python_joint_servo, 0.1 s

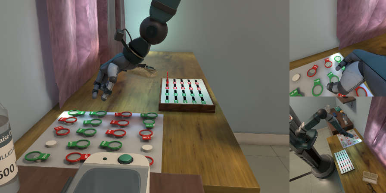R joints -26 57 99 -16 58, 612 308 102, 3 58 -81, 93 -30 -19, 25, tips 15 19 124, 16 75 126, 6 43 74. Torso joints 714. Base. Camera 85 833 354, 54 -77 -33, -82 -58 0
arm.servo_j([-0.450, 0.989, 1.731, -0.282, 1.017])
arm.gripper.move(0.025)
arm.move_thumb(0.015, 0.019, 0.124)
arm.move_index(0.016, 0.075, 0.126)
arm.move_middle(0.006, 0.043, 0.074)
torso.move(0.714)
base.move(0.000, 0.000, 0.000)

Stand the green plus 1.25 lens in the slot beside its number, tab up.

arm.servo_j([-0.521, 1.076, 1.598, -0.221, 1.005])
arm.move_thumb(0.016, 0.019, 0.124)
arm.move_index(0.015, 0.075, 0.126)
